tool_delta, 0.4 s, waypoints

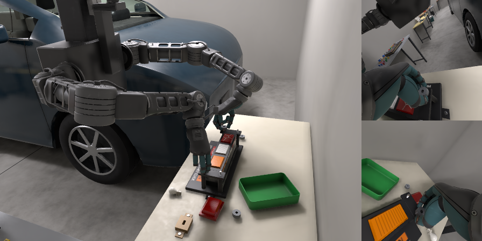R 47 553 732, 1 100 0, 11 0 -99, 20, tips 16 28 124, 24 63 125, 6 63 125, -10 40 64. L 157 551 1011, 0 100 0, 99 0 17, 19, tips 14 -28 124, 24 -62 126, 7 -63 125, -10 -40 64. Base. Camera 1517, -3 45 89, 100 6 0

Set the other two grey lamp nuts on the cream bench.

R500500499500500400484t500514496i499494498m500495498r500500496 L500500500500500402485t502485496i498508497m499506497r500500496 B500500500
